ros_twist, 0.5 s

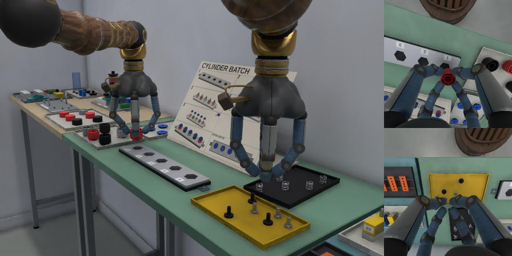R 518 -385 114, 0 0 -100, 71 70 0, 18, tips 0 -19 179, 18 0 178, 0 19 179, -18 0 178. L 525 149 73, 1 0 -100, -87 49 -1, 34, tips 0 27 178, 27 0 178, 0 -27 177, -27 0 178. Base. Camera 11 -828 371, 58 77 -26, 80 -60 1

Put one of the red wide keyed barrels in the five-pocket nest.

right_twist: {linear: {x: 0.000, y: 0.001, z: 0.000}, angular: {x: 0.00, y: 0.00, z: 0.00}}
right_gripper: {position: 0.018}
right_thumb: {thumb_x: 0.000, thumb_y: 0.000, thumb_z: 0.000}
right_index: {index_x: 0.000, index_y: 0.000, index_z: 0.000}
right_middle: {middle_x: 0.000, middle_y: 0.000, middle_z: 0.000}
right_ring: {ring_x: 0.000, ring_y: 0.000, ring_z: 0.000}
left_twist: {linear: {x: -0.004, y: -0.020, z: 0.000}, angular: {x: 0.00, y: -0.01, z: 0.15}}
left_gripper: {position: 0.020}
left_thumb: {thumb_x: 0.000, thumb_y: 0.009, thumb_z: 0.004}
left_index: {index_x: 0.010, index_y: 0.002, index_z: 0.006}
left_middle: {middle_x: 0.000, middle_y: -0.010, middle_z: 0.006}
left_ring: {ring_x: -0.010, ring_y: 0.000, ring_z: 0.006}
cmd_vel: {linear: {x: 0.000, y: 0.000}, angular: {z: 0.000}}
